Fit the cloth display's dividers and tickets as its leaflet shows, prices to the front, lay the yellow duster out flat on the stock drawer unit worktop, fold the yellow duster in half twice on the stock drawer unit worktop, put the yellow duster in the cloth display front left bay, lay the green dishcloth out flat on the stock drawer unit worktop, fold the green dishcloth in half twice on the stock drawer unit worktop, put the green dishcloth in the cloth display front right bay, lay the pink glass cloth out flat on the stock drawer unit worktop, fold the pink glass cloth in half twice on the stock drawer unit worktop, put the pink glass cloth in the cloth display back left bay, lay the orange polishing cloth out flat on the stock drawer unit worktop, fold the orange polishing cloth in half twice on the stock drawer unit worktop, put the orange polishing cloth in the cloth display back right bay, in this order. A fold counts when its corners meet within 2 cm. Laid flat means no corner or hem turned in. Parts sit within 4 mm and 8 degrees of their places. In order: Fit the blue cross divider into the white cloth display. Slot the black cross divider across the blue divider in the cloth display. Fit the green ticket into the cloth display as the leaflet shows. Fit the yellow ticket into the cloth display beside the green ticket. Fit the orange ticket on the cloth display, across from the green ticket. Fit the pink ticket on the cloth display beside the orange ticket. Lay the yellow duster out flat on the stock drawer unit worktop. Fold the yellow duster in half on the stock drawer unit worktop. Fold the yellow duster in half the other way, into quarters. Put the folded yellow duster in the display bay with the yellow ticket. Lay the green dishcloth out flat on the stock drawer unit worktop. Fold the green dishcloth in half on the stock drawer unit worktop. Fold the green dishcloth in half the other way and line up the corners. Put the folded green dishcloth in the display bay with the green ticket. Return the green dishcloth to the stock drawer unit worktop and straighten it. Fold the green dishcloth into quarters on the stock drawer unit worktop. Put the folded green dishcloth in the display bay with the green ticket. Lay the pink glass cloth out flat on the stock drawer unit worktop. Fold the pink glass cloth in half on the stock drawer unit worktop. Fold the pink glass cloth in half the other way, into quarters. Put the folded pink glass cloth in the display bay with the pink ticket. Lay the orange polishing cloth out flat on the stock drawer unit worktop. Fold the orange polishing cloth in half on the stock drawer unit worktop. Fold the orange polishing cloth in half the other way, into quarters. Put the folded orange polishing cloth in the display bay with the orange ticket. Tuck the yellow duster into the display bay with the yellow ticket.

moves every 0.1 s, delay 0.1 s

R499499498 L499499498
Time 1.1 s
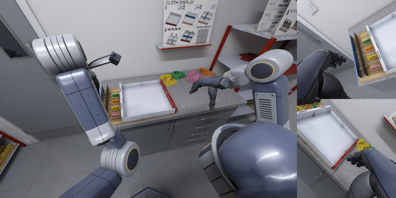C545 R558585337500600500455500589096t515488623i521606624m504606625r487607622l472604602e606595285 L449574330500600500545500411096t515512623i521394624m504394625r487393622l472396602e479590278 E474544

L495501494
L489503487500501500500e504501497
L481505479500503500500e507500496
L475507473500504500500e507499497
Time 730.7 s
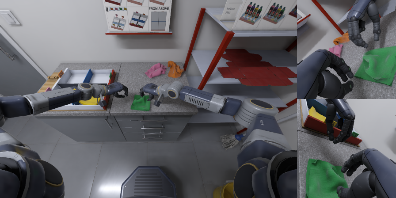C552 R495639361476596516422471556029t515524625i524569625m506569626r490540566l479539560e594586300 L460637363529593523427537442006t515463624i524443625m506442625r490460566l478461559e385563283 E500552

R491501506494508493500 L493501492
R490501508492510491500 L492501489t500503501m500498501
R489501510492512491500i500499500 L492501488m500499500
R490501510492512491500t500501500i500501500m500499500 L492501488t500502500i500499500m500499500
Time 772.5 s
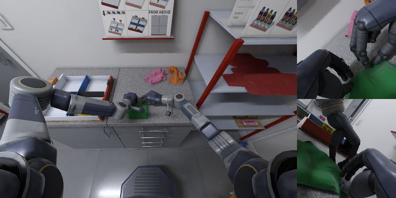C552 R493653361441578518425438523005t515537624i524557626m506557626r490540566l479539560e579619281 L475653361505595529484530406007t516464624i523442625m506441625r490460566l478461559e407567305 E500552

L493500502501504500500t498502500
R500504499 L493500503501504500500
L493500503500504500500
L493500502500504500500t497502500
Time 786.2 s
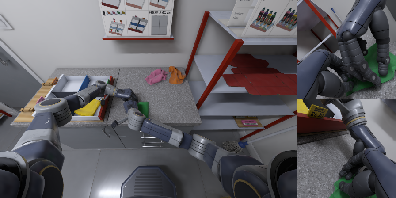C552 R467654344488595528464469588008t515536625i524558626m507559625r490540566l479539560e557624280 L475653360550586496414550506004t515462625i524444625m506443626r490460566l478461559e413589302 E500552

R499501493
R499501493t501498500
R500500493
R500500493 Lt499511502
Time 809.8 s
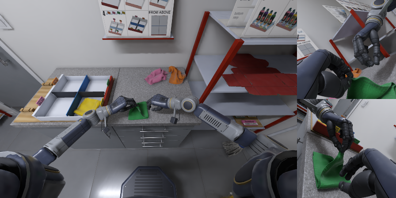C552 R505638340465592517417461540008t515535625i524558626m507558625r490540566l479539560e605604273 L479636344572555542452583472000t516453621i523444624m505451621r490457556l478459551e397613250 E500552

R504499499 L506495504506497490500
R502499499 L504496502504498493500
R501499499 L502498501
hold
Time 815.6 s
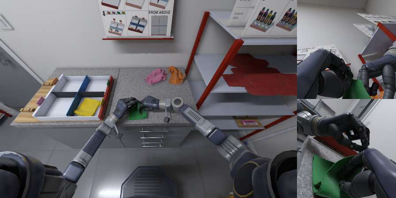C552 R489650347445582515421443521006t515536625i524557626m506557625r490540566l479539560e586618276 L482632347572521566484598486000t516452620i523444624m505451621r490457556l478459551e421629240 E500552

R500502499
R500507499
R500508498
R500505498
R500502499
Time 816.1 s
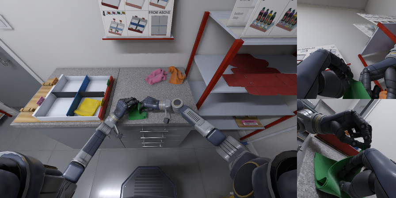C552 R489653347445582515421443521005t515537625i524557626m506557625r490540566l479539560e585619276 L482632346572521566484598486000t516452620i523444624m505451621r490457556l478459551e421629240 E500552

R500502499
Rt500499500
hold
hold
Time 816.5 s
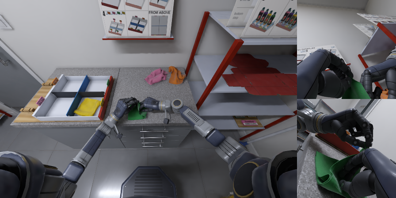C552 R489654347445582515421443521004t515539624i524557626m506557625r490540566l479539560e585619276 L482632347572521566484598486000t516452620i523444624m505451621r490457556l478459551e421629240 E500552

R501496499500499500500t500497500 L500499499499502502500
R502492499500499499500 L499499498497504505500
R503487500500500498500 L498499499494505508500
R504484498499500498500 L498500499493506509500
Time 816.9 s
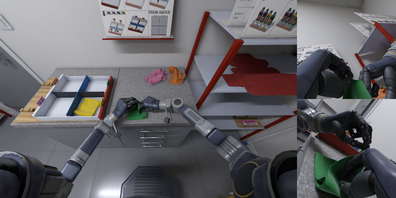C552 R490651347446583514420444521006t515536624i524557626m506557625r490540566l479539560e587618277 L481633346574530561477595482000t515452620i523444624m505451621r490457556l478459551e415626242 E500552

R508485496499501497500 L497501498493506509500
R510488495499503496500i500501500m500501500 L497501497493506509500
R512490493498504495500e518488500 L497501496494505509500
R513491492498505495500i500501500e520486500 L497502495495505509500
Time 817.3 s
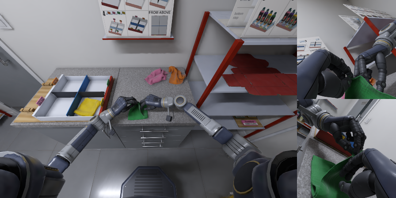C552 R494645345451586514417449525007t515536624i524557626m506558625r490540566l479539560e593613277 L480634345573546550462589475000t515452620i523444624m505451621r490457556l478459551e403619246 E500552

R513491492498506495500 L497502496495505508500
R512492493498505495500 L497502496494505509500
R508493494499504496500 L495504494494505510500
R503495494499504497500 L493508493494505510500
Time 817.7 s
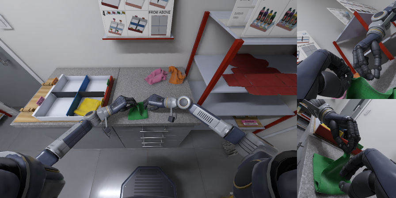C552 R499642342459590516416456533007t515536624i524558626m506558625r490540566l479539560e600608276 L478636343570560540448580471000t515452620i523444624m505451621r490457556l478459551e394610251 E500552

R499496494499504497500 L492509492494505511500
R497496495499503497500 L492509492495505512500e485477512
R497496495499503498500 L493511492495505511500
R497496495499503498500e502493506 L494511492495505511500
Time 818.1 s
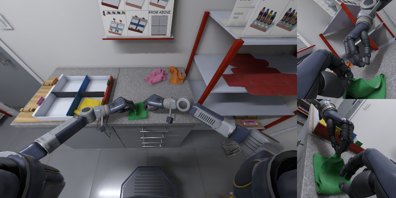C552 R499641340463592516417460538007t515536624i524558626m506558625r490540566l479539560e602604278 L475641339561574529433568469000t515452620i523444624m505451621r490457556l478459551e387600256 E500552

R497497496e501495505 L494512493495504511500
R497499498e499499504 L495512493496504510500
R497500498e498501502 L496513494496503510500
R497499498e498500502 L496513494496503509500
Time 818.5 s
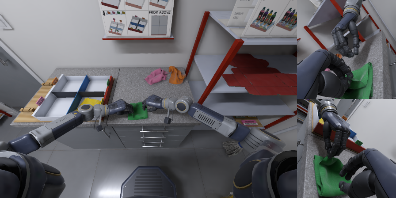C552 R497640340464592516417461539007t515536624i524558626m507558625r490540566l479539560e602603280 L472647336550584520422554469000t515452620i523445624m505451621r490457556l478459551e383591262 E500552

R498499498 L497510495497503507500
R499500498 L498506496498502505500
L500503497499501503500
hold
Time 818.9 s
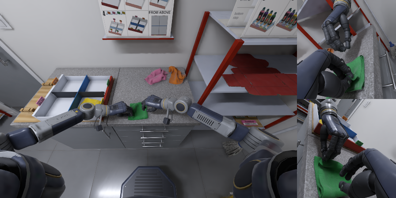C552 R497641339464592516417461539007t515536624i524558626m507558625r490540566l479539560e602603280 L470651335544589516417546469000t515452620i523445624m505451621r490457556l478459551e383587266 E500552

R500499499 L500499499
hold
hold
R498500498501498501500 L500500498501498499500
R495501497502496503500i500499500m500499500 L499500497502496497500
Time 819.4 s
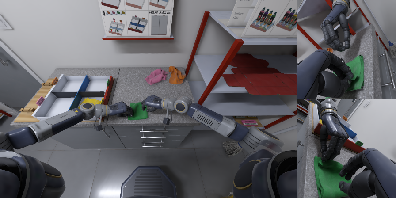C552 R496640339464592516417461539007t515536624i524558626m506558625r490540566l479539560e602603280 L470651335544589516417547469000t515452620i523445624m505451621r490457556l478459551e383587266 E500552

R491502497502495505500 L498501496502495495500
R489503496502494506500 L497501495502494495500
R488503496502493506500t500504499i500497499m500498499r500500499l500500499 L497502495502493495500
R489503496502493506500t500501500i500499500m500499500r500499500l501500500 L498502495503493494500
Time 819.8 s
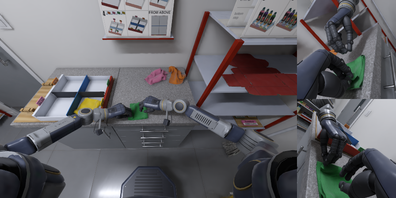C552 R491642338455588515417453529005t515536624i524556625m506557625r490540566l479539560e599608279 L469652334548584524424554463000t515452620i523444624m505451621r490457556l478459551e383594256 E500552

R491506496502493505500i500501500r500499500l501500500 L500503494503493494500
R492509497502493504500i500501500m500501500r500500501 L503504494503493495500
R493510497501492504500r500501500 L504504495503492495500
R494510497501493505500e487511498 L504503495504492495500
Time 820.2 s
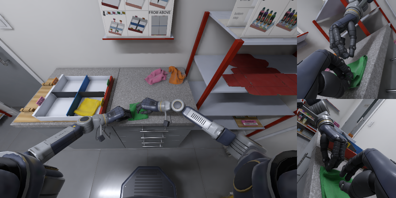C552 R487645337448584511418446519005t515537624i524556625m506557625r490540566l479539560e592615276 L470653332552578533434562458000t515452620i523444624m505451621r490457556l478459551e388603245 E500552

R495508497501494504500 L503502495503495496500
R497505497501496503500 L502501496502497497500
R499502499 L501501498501498498500
R500501499
